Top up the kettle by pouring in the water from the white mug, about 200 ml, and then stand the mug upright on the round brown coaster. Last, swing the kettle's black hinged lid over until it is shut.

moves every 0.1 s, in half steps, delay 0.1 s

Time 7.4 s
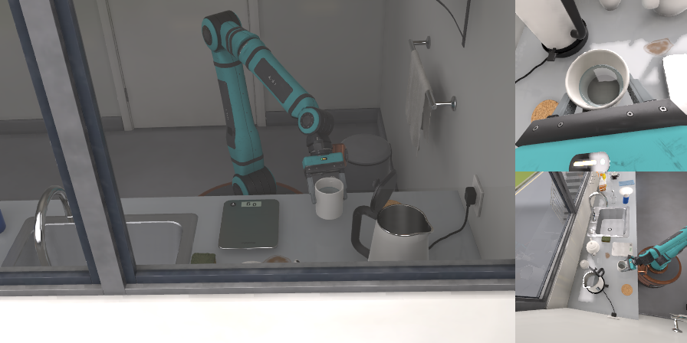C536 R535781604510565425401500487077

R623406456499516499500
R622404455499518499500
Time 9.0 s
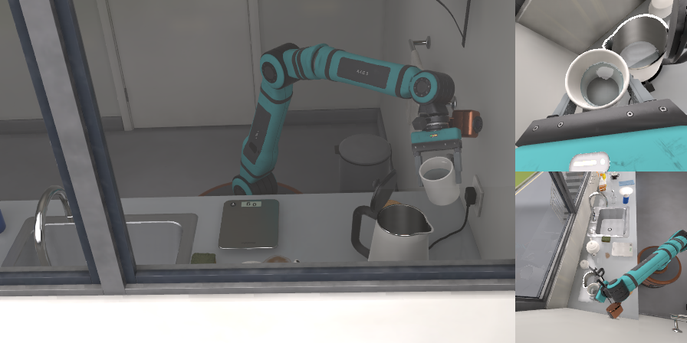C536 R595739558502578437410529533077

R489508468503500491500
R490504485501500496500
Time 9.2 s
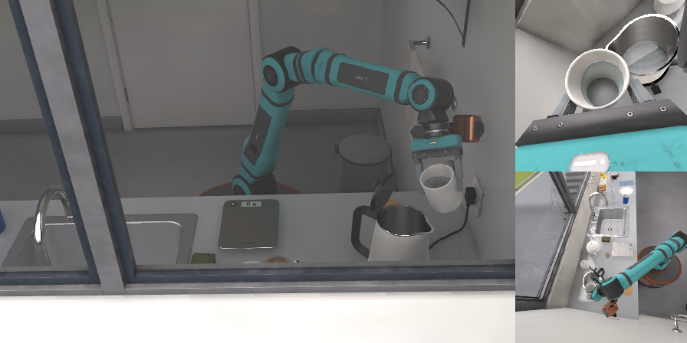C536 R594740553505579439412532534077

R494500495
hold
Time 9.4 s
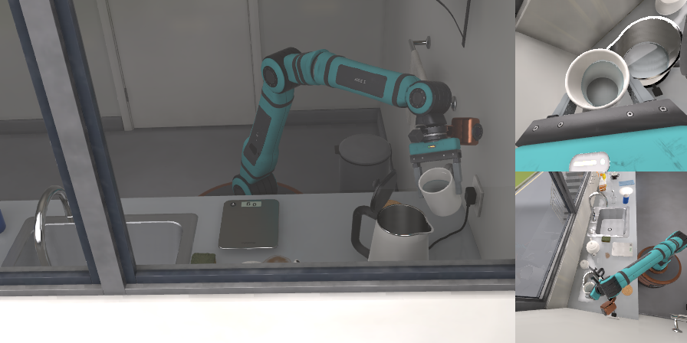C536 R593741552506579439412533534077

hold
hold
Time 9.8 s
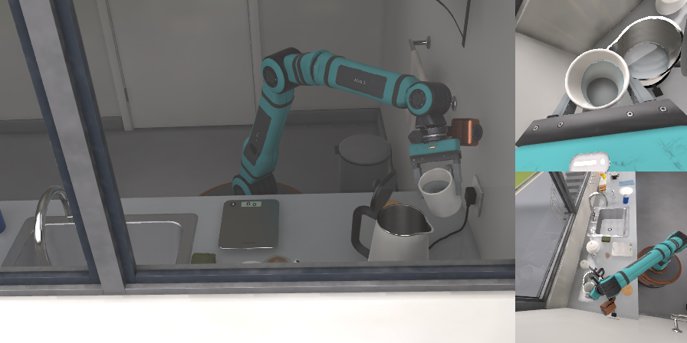C536 R593741552506579439412533534077

hold
R500494506
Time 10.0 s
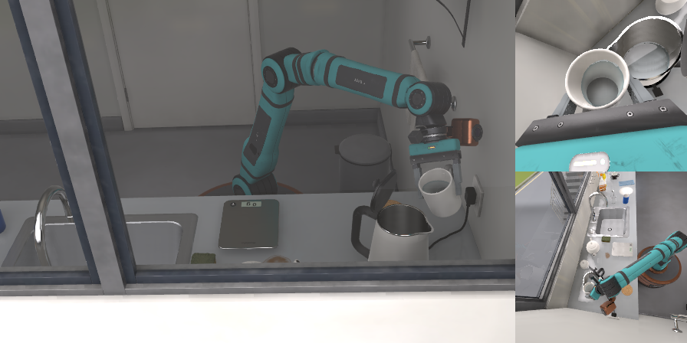C536 R593741552506579439412533534077

hold
hold
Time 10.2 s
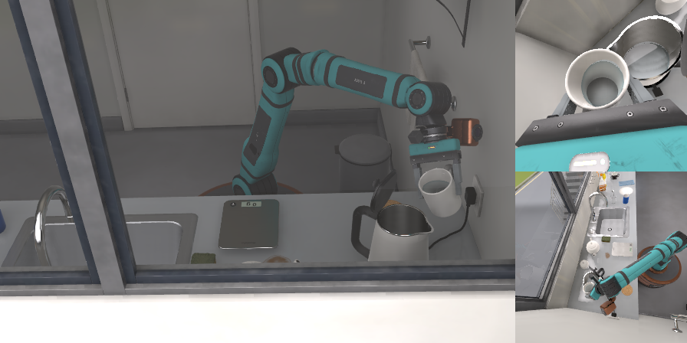C536 R593741552506579439412533534077

R499494504
hold
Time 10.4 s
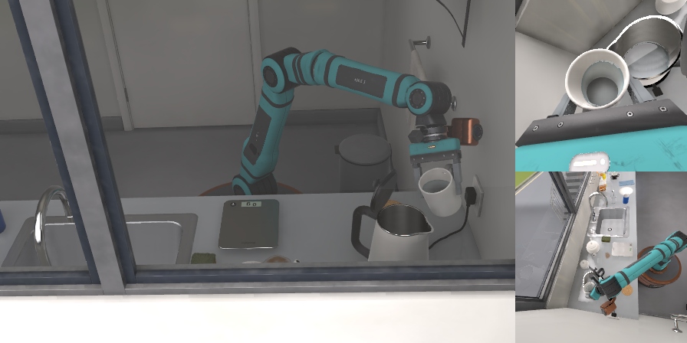C536 R593741552506579439412533534077

hold
hold
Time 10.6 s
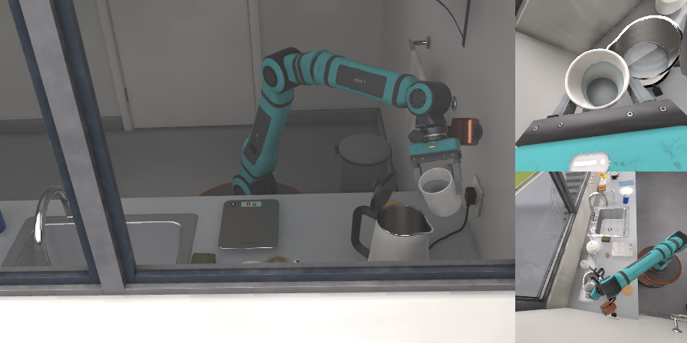C536 R593741552506579439412533534077

hold
hold
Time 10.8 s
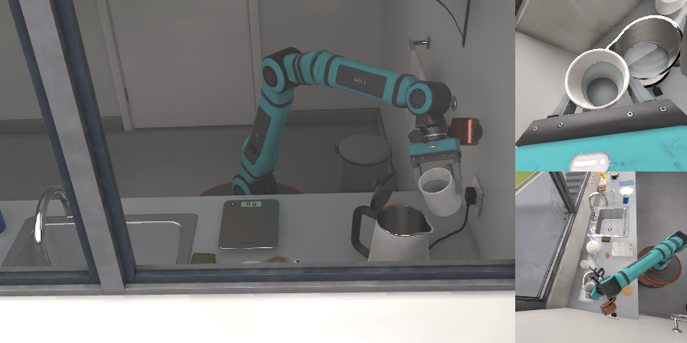C536 R593741552506579439412533534077

hold
hold
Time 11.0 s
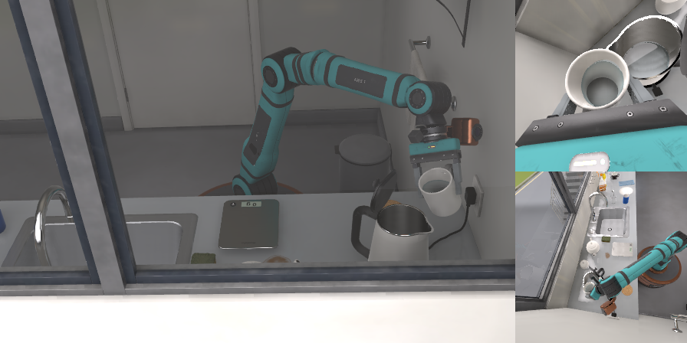C536 R593741552506579439412533534077

hold
R494492500504506490500
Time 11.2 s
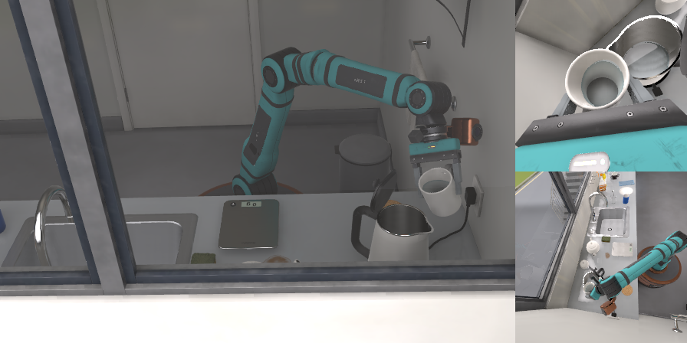C536 R593741552506579439412533534077

R489490498509512481500
R483488495517518470500
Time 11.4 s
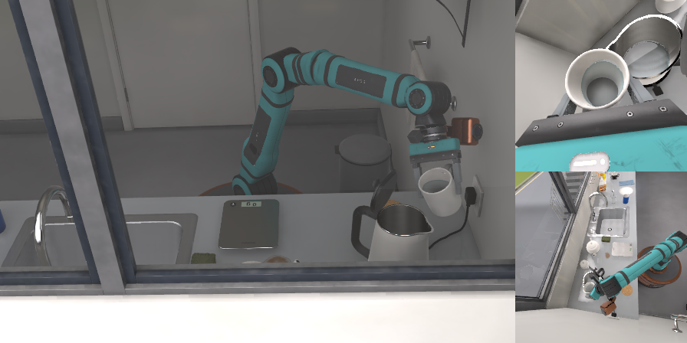C536 R593741552507580440413534536077

R481486494521522462500
R486482495524526457500
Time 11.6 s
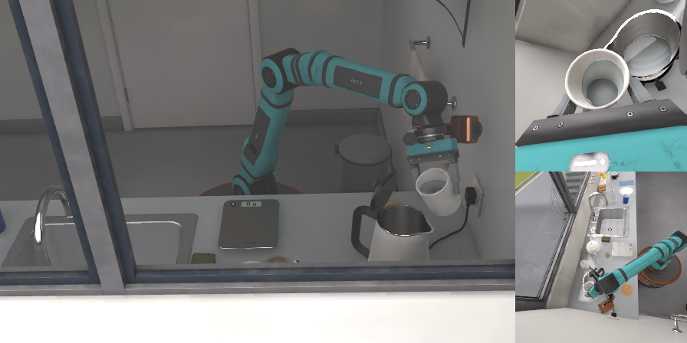C536 R592741551510582444418539542077

R493476496527526454500
R503474497528526452500
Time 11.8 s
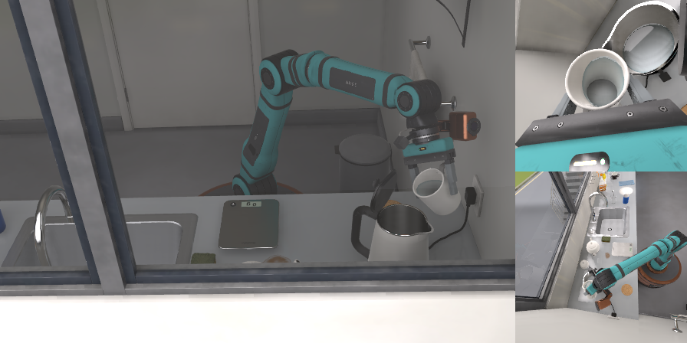C536 R591740551517584449427546551077

R511472500528524452500
R514474500527522457500
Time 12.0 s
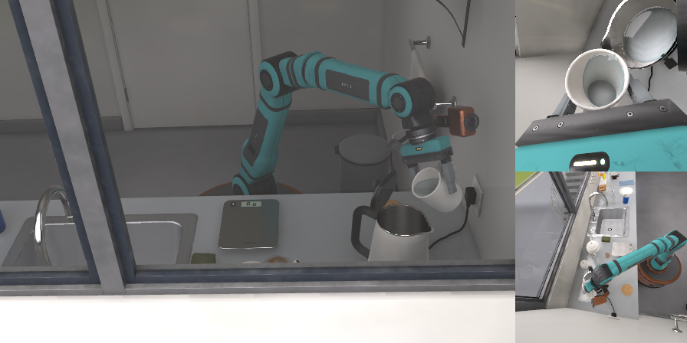C536 R591738550524586454438550560077

R516474501524518460500
R508476500523516464500
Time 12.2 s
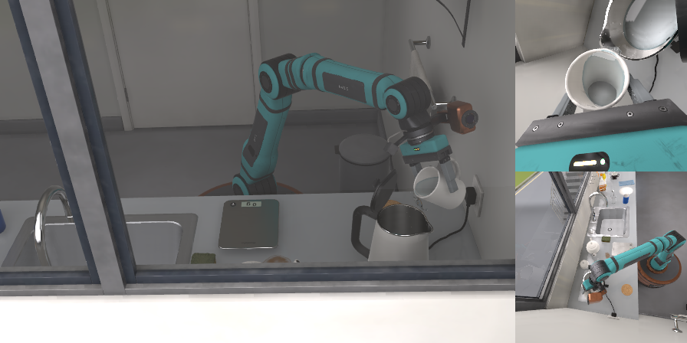C536 R593736550532586460448552568077

R504476498520514464500
R499476499520514467500
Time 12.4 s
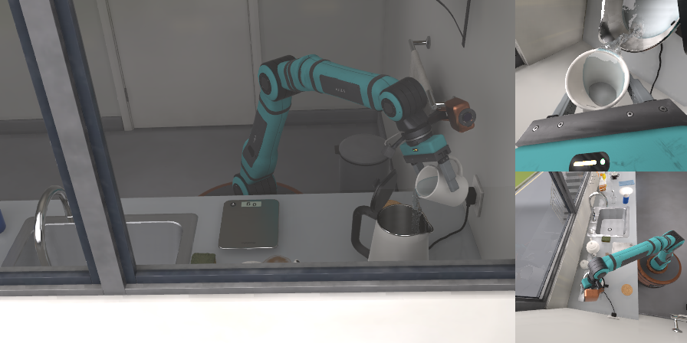C536 R593734550539584464456552573077

R494476497519514465500
R489476498519512465500
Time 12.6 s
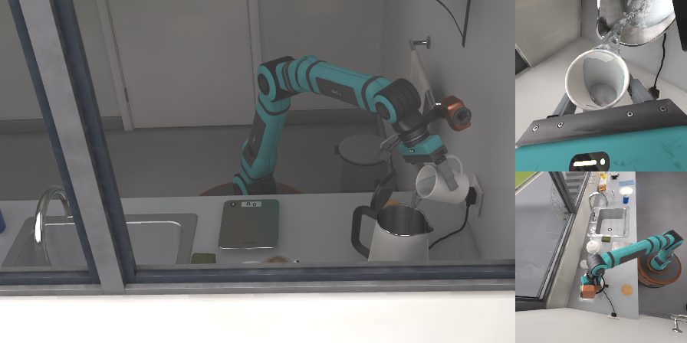C536 R593733549546582467464551578077

R481476496519512465500
R476474497520510464500
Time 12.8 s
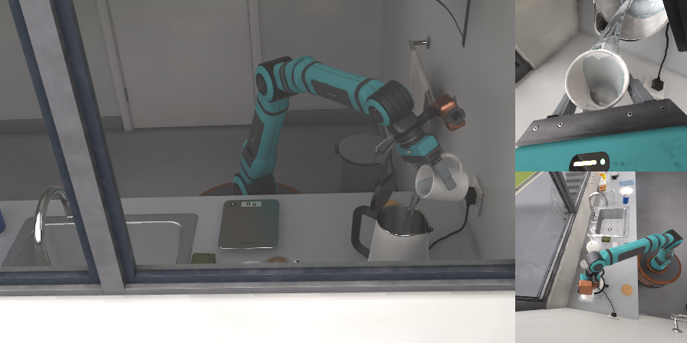C536 R593731549553579469472550582077

R474474495521510462500
R473476494521510460500
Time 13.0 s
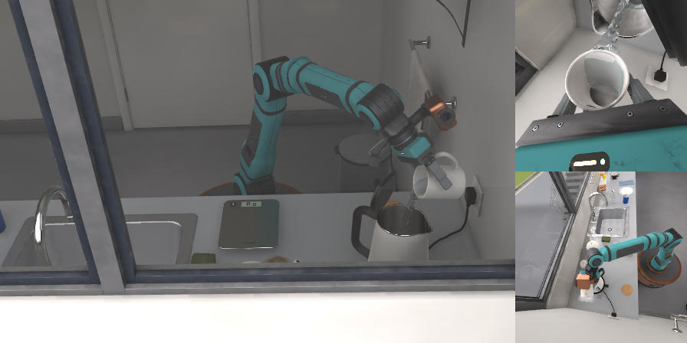C536 R591730548559576472480547586077

R474476495521510460500
R479478496520508461500
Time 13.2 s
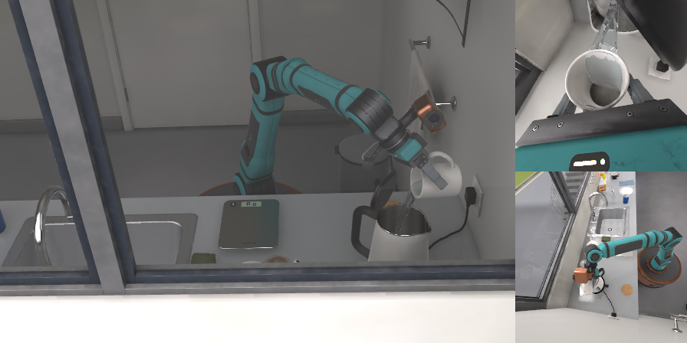C536 R588728548567570475487544589077

R483480498519506463500
R487482499517506467500
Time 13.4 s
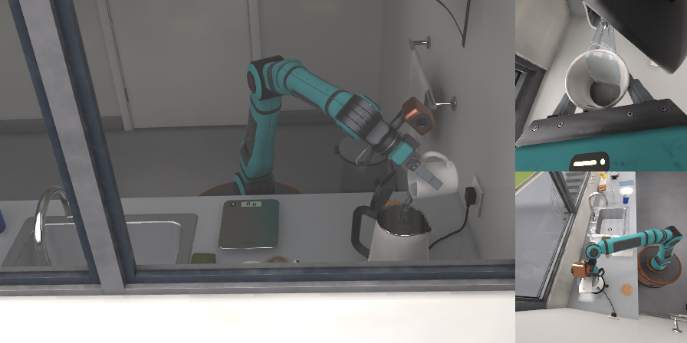C536 R587726547574564478494539592077

R489484500513504471500
R492486503509504478500
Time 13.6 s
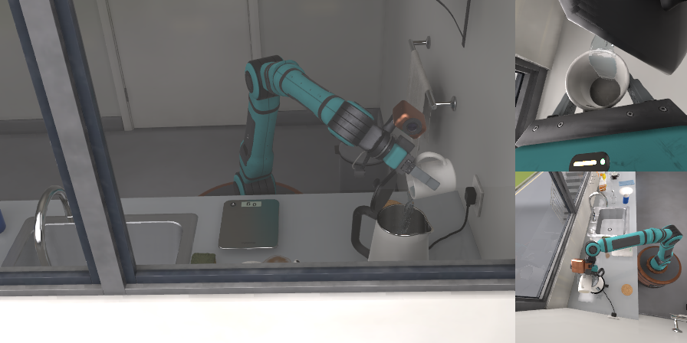C536 R586726547579558480499535594077

R494490503507502484500
hold
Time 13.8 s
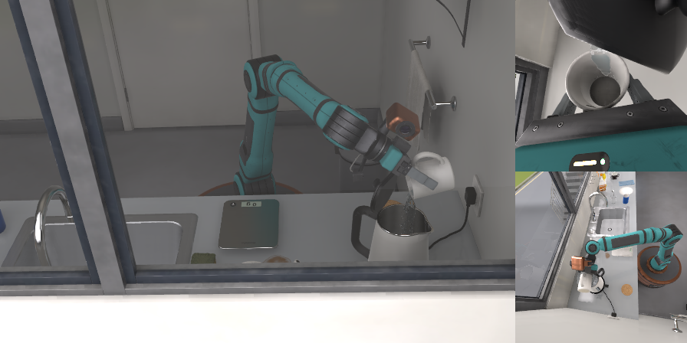C536 R585725547582553480502532595077

hold
hold
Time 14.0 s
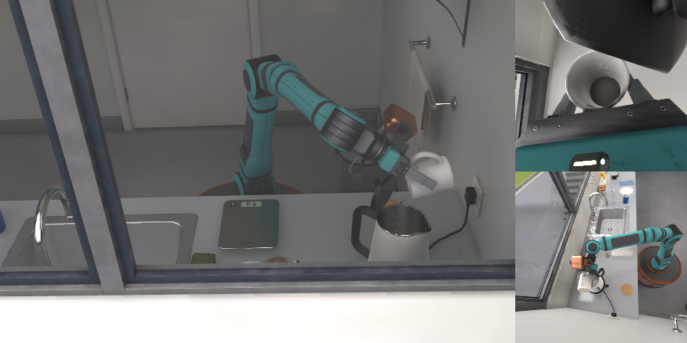C536 R585724546583552481503531595077

hold
hold
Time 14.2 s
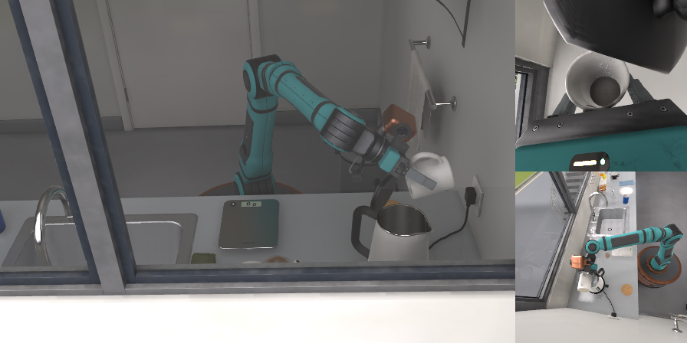C536 R585725546584552481503531595077

hold
hold
